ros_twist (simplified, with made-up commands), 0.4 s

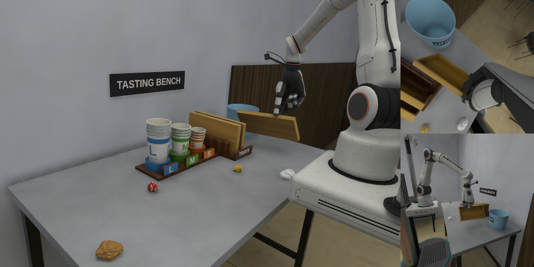R 459 -287 1000, -4 59 -81, 2 -81 -59, 1, tips 22 61 175, 34 83 178, 9 83 177, -15 60 80, -31 59 72. Base. Camera -41 828 1271, 61 -73 -31, -75 -65 7

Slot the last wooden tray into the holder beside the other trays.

twist: {linear: {x: 0.159, y: 0.079, z: 0.076}, angular: {x: 0.70, y: 0.02, z: -0.07}}
gripper: {position: 0.000}
thumb: {thumb_x: 0.000, thumb_y: -0.002, thumb_z: 0.002}
index: {index_x: 0.000, index_y: -0.003, index_z: 0.000}
middle: {middle_x: 0.000, middle_y: 0.000, middle_z: 0.000}
ring: {ring_x: 0.001, ring_y: 0.004, ring_z: -0.001}
little: {little_x: 0.000, little_y: 0.000, little_z: 0.000}
cmd_vel: {linear: {x: 0.000, y: 0.000}, angular: {z: 0.000}}
